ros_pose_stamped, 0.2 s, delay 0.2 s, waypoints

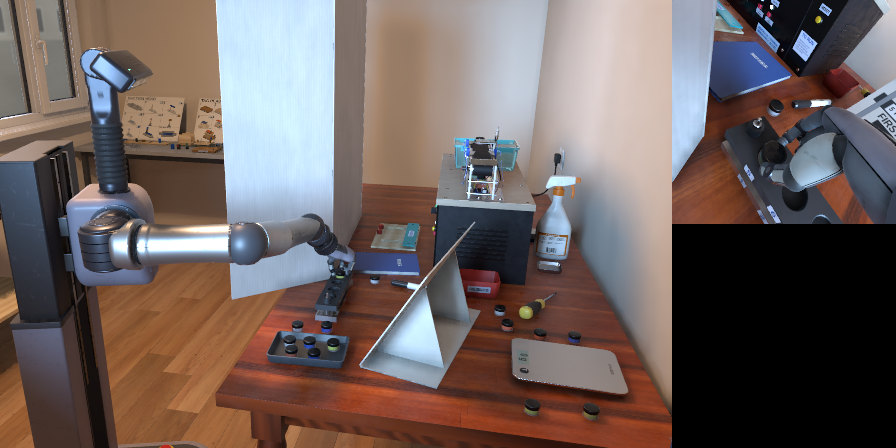R 586 143 56, -4 34 -94, 99 11 0, 14, tips 13 21 104, 12 57 105, 6 37 55, -8 35 49. Base. Camera 419 -1288 676, 10 94 -32, 99 -10 1
pose: {position: {x: 0.5863, y: 0.1432, z: 0.0564}, orientation: {x: -0.656, y: -0.734, z: -0.116, w: 0.131}}
gripper: {position: 0.0137}
thumb: {thumb_x: 0.0128, thumb_y: 0.0208, thumb_z: 0.1043}
index: {index_x: 0.0123, index_y: 0.0566, index_z: 0.1053}
middle: {middle_x: 0.0057, middle_y: 0.0375, middle_z: 0.0547}
ring: {ring_x: -0.0082, ring_y: 0.0348, ring_z: 0.0490}
base: {forward: 0.0000, left: 0.0000, turn_left: 0.000}

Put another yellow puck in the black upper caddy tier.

pose: {position: {x: 0.5860, y: 0.1436, z: 0.0549}, orientation: {x: -0.657, y: -0.734, z: -0.115, w: 0.132}}
gripper: {position: 0.0214}
thumb: {thumb_x: 0.0128, thumb_y: 0.0154, thumb_z: 0.1044}
index: {index_x: 0.0124, index_y: 0.0628, index_z: 0.1054}
middle: {middle_x: 0.0056, middle_y: 0.0375, middle_z: 0.0547}
ring: {ring_x: -0.0082, ring_y: 0.0349, ring_z: 0.0489}
base: {forward: -0.0002, left: -0.0004, turn_left: 0.001}
